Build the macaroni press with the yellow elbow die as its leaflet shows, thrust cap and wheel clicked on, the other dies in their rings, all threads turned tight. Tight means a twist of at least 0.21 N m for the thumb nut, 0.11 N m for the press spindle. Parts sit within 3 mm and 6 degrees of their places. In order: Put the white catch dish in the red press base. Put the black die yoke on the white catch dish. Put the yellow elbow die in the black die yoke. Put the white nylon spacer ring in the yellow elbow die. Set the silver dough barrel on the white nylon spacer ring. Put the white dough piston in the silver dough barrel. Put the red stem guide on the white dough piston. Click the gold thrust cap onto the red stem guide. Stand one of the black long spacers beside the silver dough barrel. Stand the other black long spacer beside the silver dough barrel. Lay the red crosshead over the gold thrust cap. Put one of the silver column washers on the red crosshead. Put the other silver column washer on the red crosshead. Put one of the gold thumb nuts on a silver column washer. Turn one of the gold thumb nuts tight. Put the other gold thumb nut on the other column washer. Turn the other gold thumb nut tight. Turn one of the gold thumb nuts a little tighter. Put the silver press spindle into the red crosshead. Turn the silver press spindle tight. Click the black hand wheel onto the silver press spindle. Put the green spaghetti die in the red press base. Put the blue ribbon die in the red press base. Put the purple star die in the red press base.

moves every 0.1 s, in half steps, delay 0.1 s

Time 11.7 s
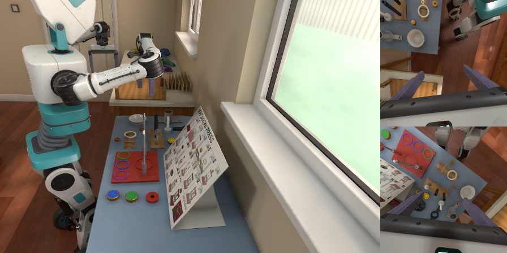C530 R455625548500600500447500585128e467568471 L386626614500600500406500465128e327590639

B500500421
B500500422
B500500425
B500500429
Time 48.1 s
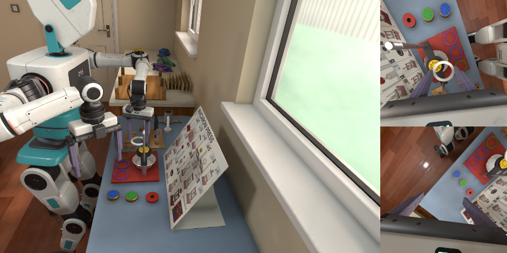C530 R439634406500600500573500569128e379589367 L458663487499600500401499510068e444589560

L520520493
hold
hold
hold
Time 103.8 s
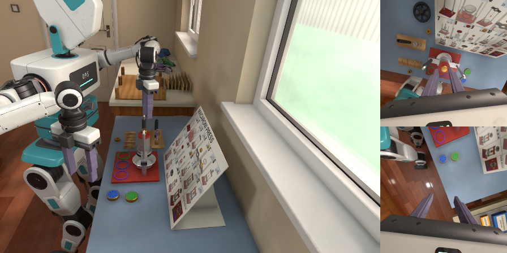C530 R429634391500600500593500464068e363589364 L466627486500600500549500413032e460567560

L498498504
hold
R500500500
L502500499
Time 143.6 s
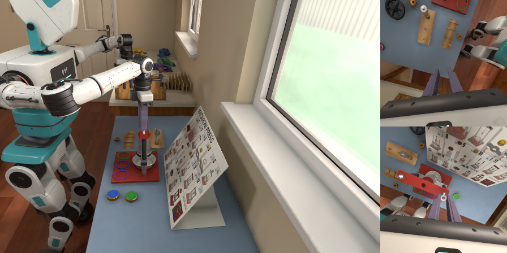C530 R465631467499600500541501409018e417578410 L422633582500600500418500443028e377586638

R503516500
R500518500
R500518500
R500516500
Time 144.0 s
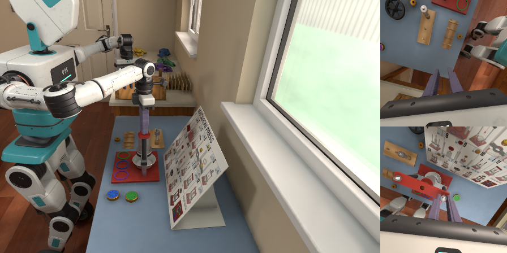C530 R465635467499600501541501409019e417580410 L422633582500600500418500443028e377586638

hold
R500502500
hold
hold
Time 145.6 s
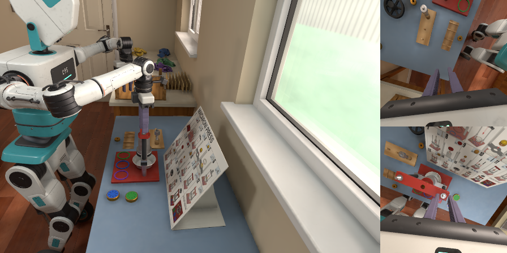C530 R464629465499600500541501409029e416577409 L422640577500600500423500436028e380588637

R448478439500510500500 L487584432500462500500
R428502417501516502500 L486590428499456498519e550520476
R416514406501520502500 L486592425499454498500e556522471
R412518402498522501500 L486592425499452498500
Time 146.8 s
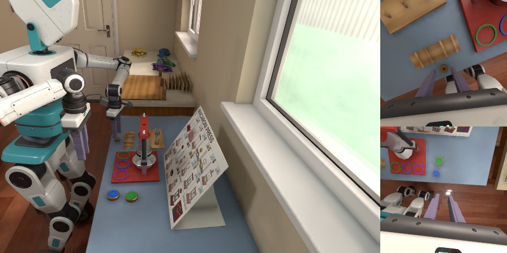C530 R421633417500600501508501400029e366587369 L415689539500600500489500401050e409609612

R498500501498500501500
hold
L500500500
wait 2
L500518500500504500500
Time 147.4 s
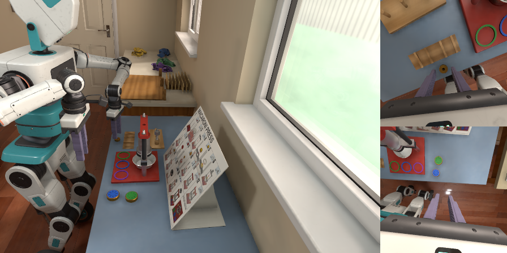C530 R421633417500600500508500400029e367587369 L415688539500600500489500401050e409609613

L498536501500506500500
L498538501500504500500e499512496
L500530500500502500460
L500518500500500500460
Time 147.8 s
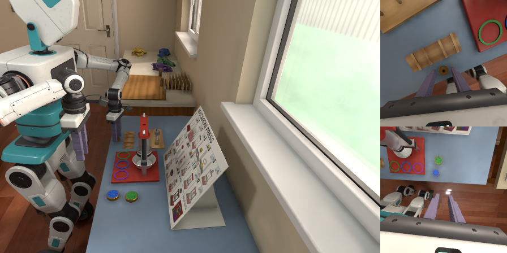C530 R421633417500600500508500400029e367587369 L415695539500600500486500401050e409612612

L500506500500500500460
L500500500500500500460
L500498500500500500470
hold
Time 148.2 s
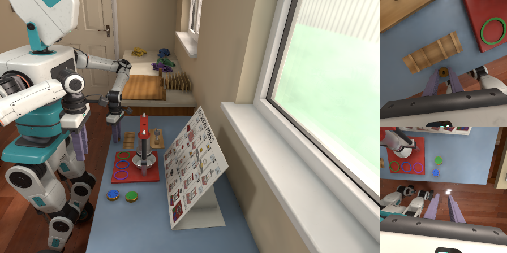C530 R421633417500600500508500400029e367587369 L415697539500600500486500401029e409612612

L500500500
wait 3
L502482499500498500500
L505460496500496500500
L518438485500486500500
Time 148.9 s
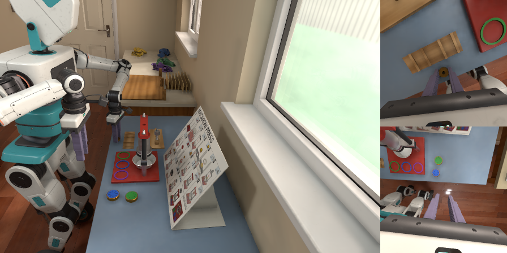C530 R421633417500600500508500400029e367587369 L415694538500600500487500401029e409611612

L531422471500474500500
L542414462500462500500
L546410458500454500500e533460462
L549408456500446500500e534456456
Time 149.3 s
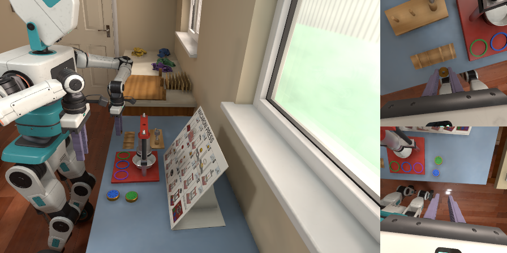C530 R421633417500600500508500400029e367587369 L422677532500600500510500401029e415603606

L549408456500440500500e531454453
L549410456500438500500
L549410456500436500500
L549410456500434500500
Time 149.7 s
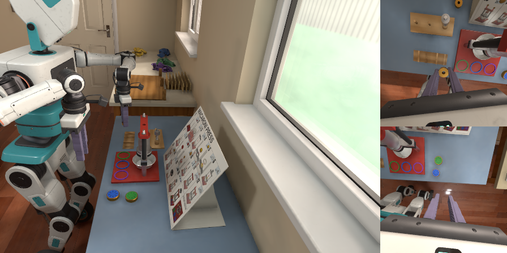C530 R421633417500600500508500400029e367587369 L433656522500600500553500415029e422593595

L549410456500434500500
L549410456500436500500
L551414455500438497500e506428442
L554432452500440497500e502430438
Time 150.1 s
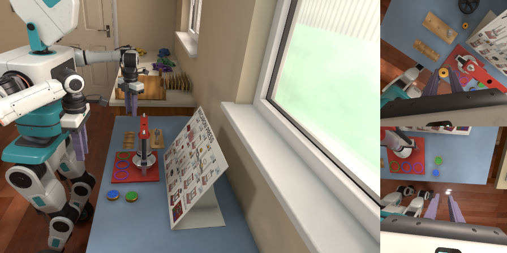C530 R421633417500600500508500400029e367587369 L444636513499600500587501451029e425581582

R499500498 L554454452499444498500e503456435
L547480460499458498500
L536496472499472498500
L518502485499486498500
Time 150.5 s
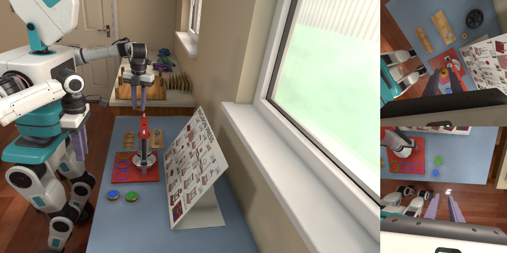C530 R421633417500600500508500400029e367587369 L455628503499600500599501486029e425575570

hold
hold
hold
hold
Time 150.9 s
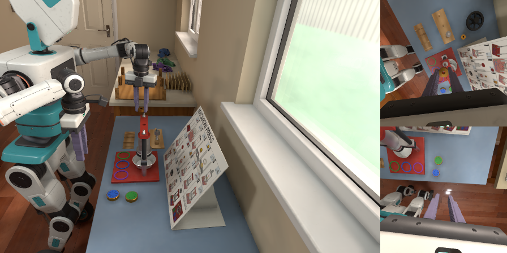C530 R421633417500600500508500400029e367587369 L456628502500600499600500490029e425575569

hold
L509506511
L515512518
L513514515
L506512508
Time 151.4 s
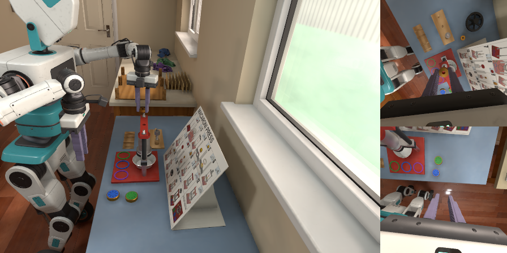C530 R421633417500600500508500400029e367587369 L458630504500600499600500490029e425576571

L503512503502500499500
L501512502
L500514500
L500514500
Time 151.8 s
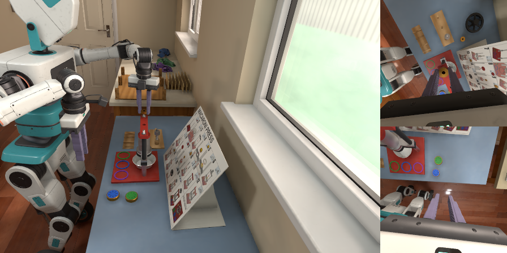C530 R421633417500600500508500400029e367587369 L459633505500600500600500490029e426577572

hold
L500502500
hold
hold
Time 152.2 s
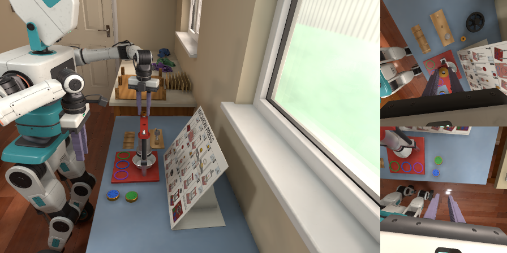C530 R421633417500600500508500400029e367587369 L459634505500600500600500490029e426578572

L500500500500546500504
L500500500500594500500
L500500500500612500500
L500500500500612500500
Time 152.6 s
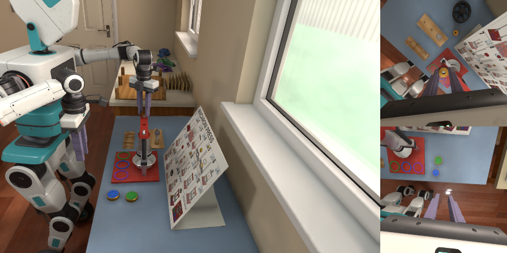C530 R421633417500600500508500400029e367587369 L459634505500600500579500438029e426579572

L500500500500612500500
L502500499500612500500
L502500499500612500500
L502500499500612500500
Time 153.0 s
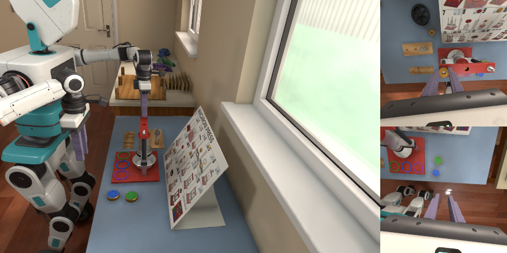C530 R421633417500600500508500400029e367587369 L458634505500600500506500400029e426580571

L502500499500614500500
L502500499500614500500
L502500499500612500500
L502500499500612500500
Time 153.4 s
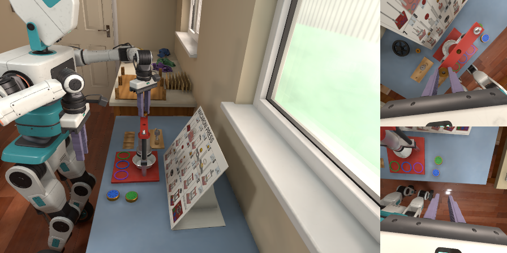C530 R421633417500600500508500400029e367587369 L459634505500600500428500431029e426581571

L502500499500612500500
L502500499500612500500
L502500499500614500500
L500500497500614500500
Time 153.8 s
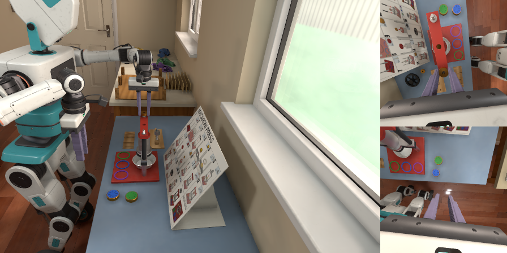C530 R421633417500600500508500400029e367587369 L459634505500600500400500509029e427582571

L500500497500612500500
L500500497500612500500
L500500497500614500500
L499500498500614500500
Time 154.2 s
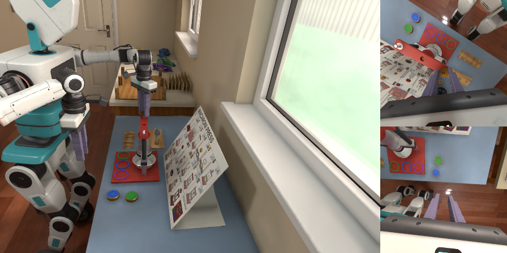C530 R421633417500600500508500400029e367587369 L459634505500600500442500581029e427583571

L499500498500612500500
L499500498500612500500
L499500498500612500500
L499500498500614500500
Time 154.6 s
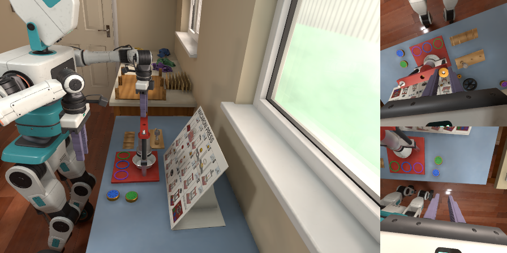C530 R421633417500600500508500400029e367587369 L459634505500600500523500597029e427584571

L500500500500614500500
L500502500500606500511
L500502500500564500500
L500502500500522500500
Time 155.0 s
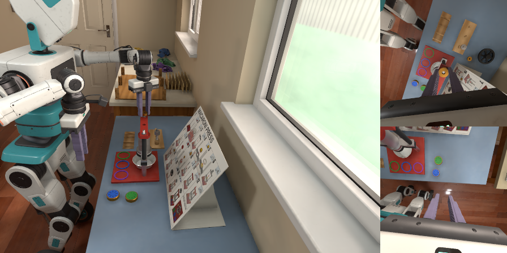C530 R421633417500600500508500400029e367587369 L459634505500600500581500559035e427584571

hold
L500500500502492499500
L500498500500450500500
L500498500500406500500e497480503
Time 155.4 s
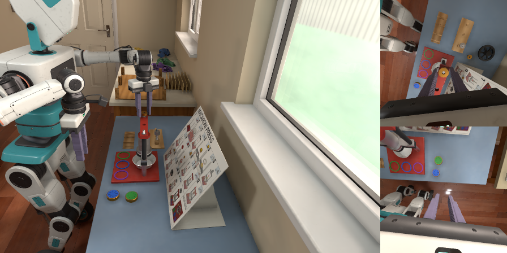C530 R421633417500600500508500400029e367587369 L459635505500600500572500570040e427584571

L501500502500384500500
L500500500500382500500
L500500500500382500500
L500500500500382500500e498490501
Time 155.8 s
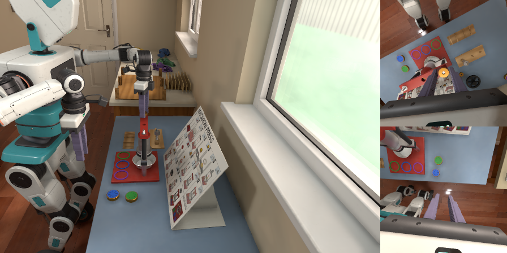C530 R421633417500600500508500400029e367587369 L459635505500600501492499600040e426581571

L500500500500382500500
L500500500500382500500
L499500498500382500500
L500500500499382498500
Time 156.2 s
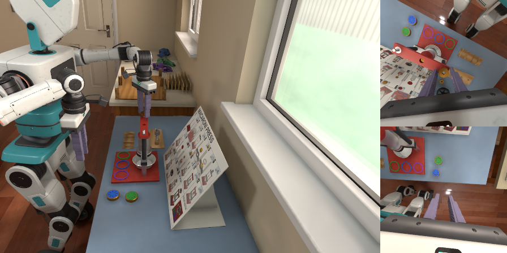C530 R421633417500600500508500400029e367587369 L459635505500600501417499555040e426579571

L500500500499382498500
L500500500500382500500
L500498500500382500500
L500500500500382500500e497488503
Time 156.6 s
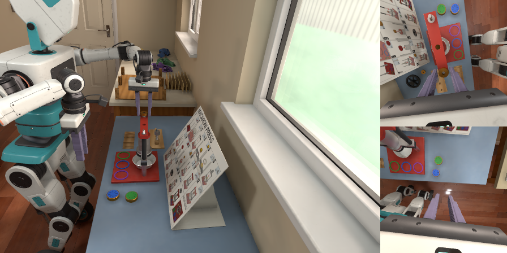C530 R421633417500600500508500400029e367587369 L459635505500600501405500469040e426578571

L500500500500382500500
L500500500500382500500
L500500500499382498500
L500500500499382498500
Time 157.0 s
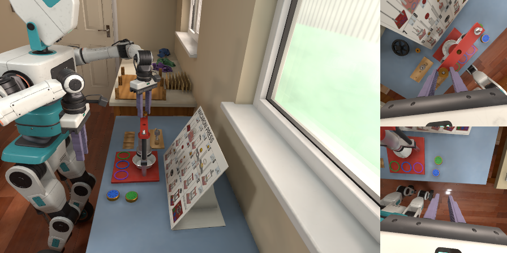C530 R421633417500600500508500400029e367587369 L459635505500600500465500406040e425575572

L500500500500384500500
L500500500501384502500
L499500498500382500500
L500500500500382500500
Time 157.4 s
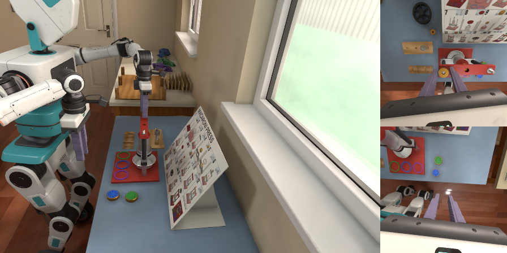C530 R421633417500600500508500400029e367587369 L459635505500600500551500414040e425573572

L501500502500382500500e494480500
L500500500500382500500
L499498498500382500500
L500500500500390500500
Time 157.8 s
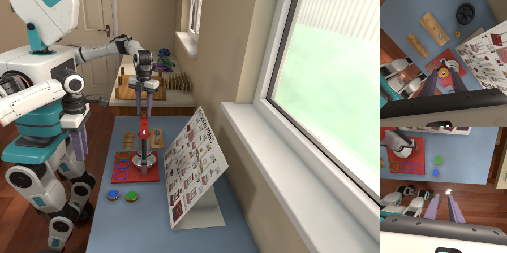C530 R421633417500600500508500400029e367587369 L459635505500600500599500487040e424569572

L500500500500432500500
L500500500500476500500
hold
hold
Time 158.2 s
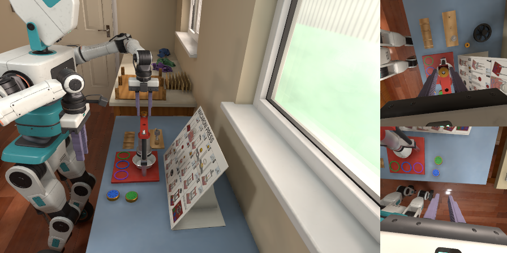C530 R421633417500600500508500400029e367587369 L459635505500600500598500518040e423568572

L500500500500502500483
hold
hold
hold
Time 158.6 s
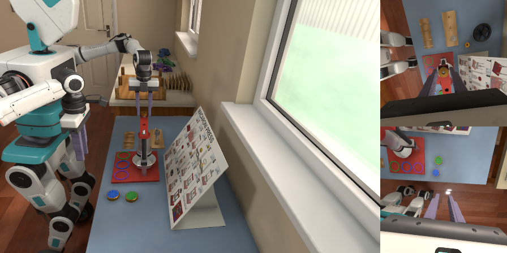C530 R421633417500600500508500400029e367587369 L459635505501600500599500517032e423568572

hold
hold
L500500500500508500500
L500500500500550500500
L500500500500594500500
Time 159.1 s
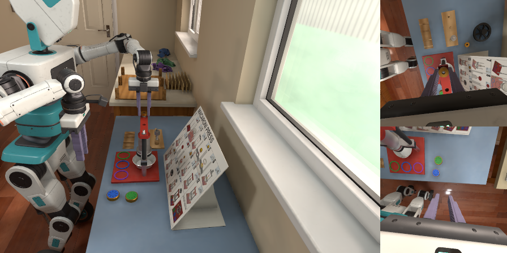C530 R421633417500600500508500400029e367587369 L459635505500600500600500509031e424569572

L500500500500614500500
L500500500500618500500
L501500502500618500500
L501500502500618500500
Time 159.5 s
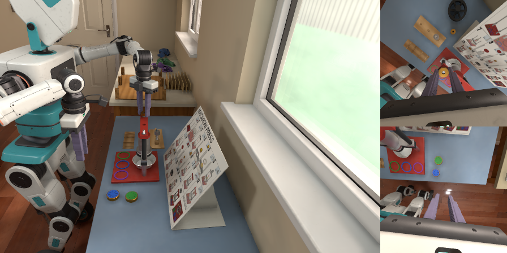C530 R421633417500600500508500400029e367587369 L458635505500600500572500431031e425572572

L501500502500618500500
L500500500500616500500
L502500499500618500500
L502500499500618500500
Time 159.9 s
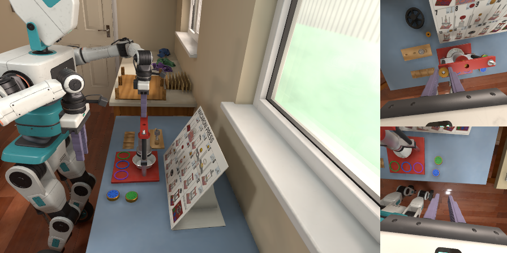C530 R421633417500600500508500400029e367587369 L458635505500600500492500400031e425575572

L502500499500618500500
L502500499500618500500
L502500499499618498500
L502500499499618498500
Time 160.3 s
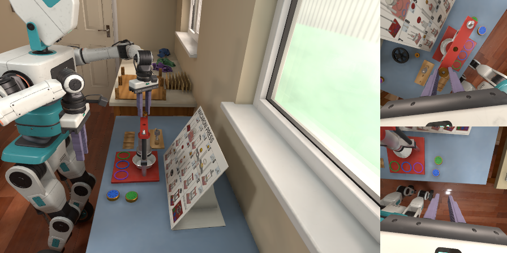C530 R421633417500600500508500400029e367587369 L458635505499600500417500445031e426577572

L502500499500618500500
L502500499500618500500
L502500499500618500500
L499500498500618500500
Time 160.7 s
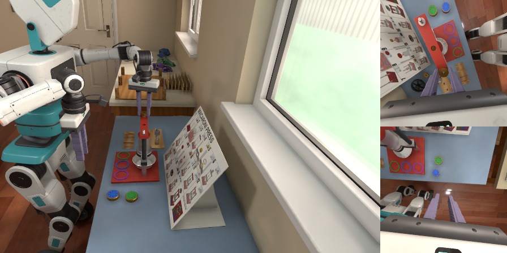C530 R421633417500600500508500400029e367587369 L459635505500600501405500531031e426579571

L499500498500618500500
L499500498498620501500
R500500500 L499500498498620501500
L500500500500618500500
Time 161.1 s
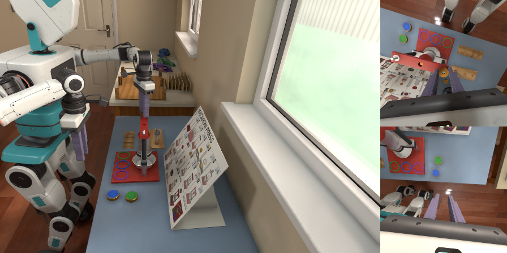C530 R421633417500600500508500400029e367587369 L459635505500600500465500594031e426581572

L500500500500618500500
L500500500500618500500
L500500500500618500500
L500500500500610500510
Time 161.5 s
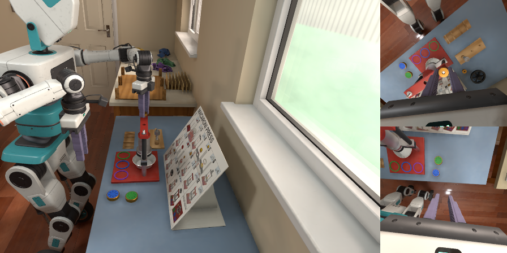C530 R421633417500600500508500400029e367587369 L459635505500600500552500586031e427582571

L500500500500568500509
L500500500500524500500
hold
L500500500500490500500
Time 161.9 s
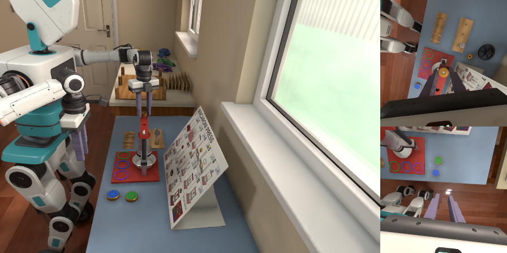C530 R421633417500600500508500400029e367587369 L459635505500600500582500557041e427582571

L500500500500448500500
L500500500500406500500
L500500500500386500500
L500500500500382500500
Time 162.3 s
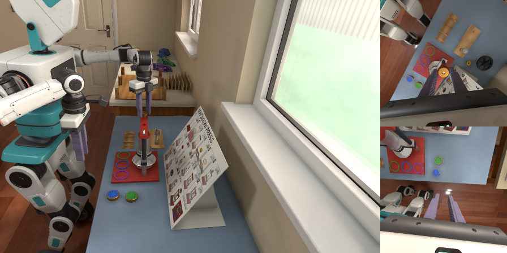C530 R421633417500600500508500400029e367587369 L459635505500600500546500589040e427582571

L500500500500382500500e497486503
L500500500500382500500
L500500500500382500500
L498500501500382500500
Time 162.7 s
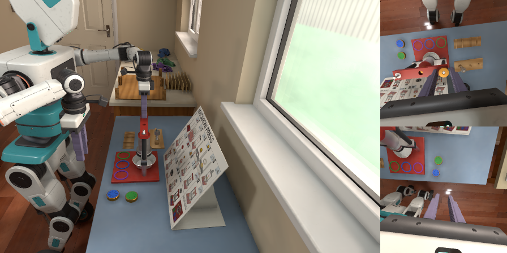C530 R421633417500600500508500400029e367587369 L459635505500600501459500591040e426579571

L498500501500382500500
L500500500500382500500
L502500499500382500500
L500500500499382498500
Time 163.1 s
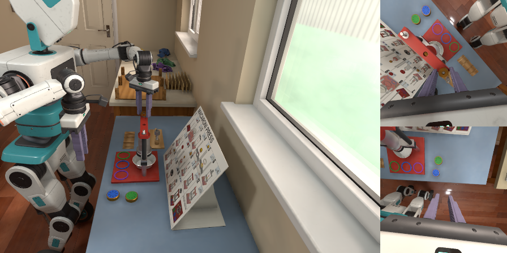C530 R421633417500600500508500400029e367587369 L459635505500600501403499524040e426578571

L500500500499382498500
L500500500500382500500
L500500500500382500500
L500500500500382500500
